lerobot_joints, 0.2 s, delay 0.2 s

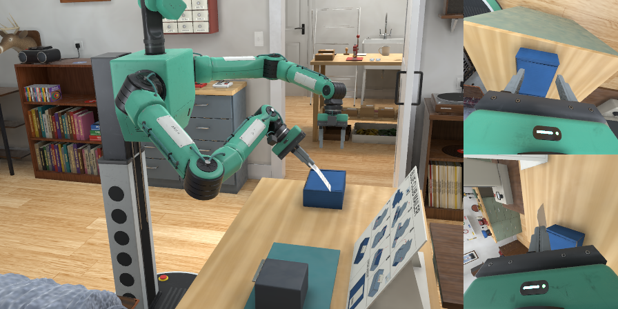R joints 56 38 -67 120 21 -93 -26, 619 -162 1023, 72 -10 -68, -69 -10 -72, 0. L joints 88 31 -97 78 101 -72 -49, 687 131 990, -2 -25 -97, 100 -7 0, 68. Torso joints 703. Base. Camera 685 -1646 1563, -20 92 -32, 98 20 -4
{"right_j1.pos": 56.2, "right_j2.pos": 38.4, "right_j3.pos": -66.5, "right_j4.pos": 120.2, "right_j5.pos": 21.2, "right_j6.pos": -92.7, "right_j7.pos": -26.4, "right_grip.pos": 0, "left_j1.pos": 87.8, "left_j2.pos": 31.0, "left_j3.pos": -96.8, "left_j4.pos": 78.3, "left_j5.pos": 100.7, "left_j6.pos": -71.8, "left_j7.pos": -49.5, "left_grip.pos": 61, "t1.pos": 703.0, "forward.pos": 0.0, "left.pos": 0.0, "turn_left.pos": 0.0}

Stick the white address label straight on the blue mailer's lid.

{"right_j1.pos": 53.5, "right_j2.pos": 22.5, "right_j3.pos": -72.1, "right_j4.pos": 110.7, "right_j5.pos": 3.8, "right_j6.pos": -93.2, "right_j7.pos": -16.3, "right_grip.pos": 0, "left_j1.pos": 87.8, "left_j2.pos": 31.1, "left_j3.pos": -96.8, "left_j4.pos": 78.3, "left_j5.pos": 100.7, "left_j6.pos": -71.8, "left_j7.pos": -49.5, "left_grip.pos": 61, "t1.pos": 703.1, "forward.pos": -0.1, "left.pos": 0.0, "turn_left.pos": 0.0}
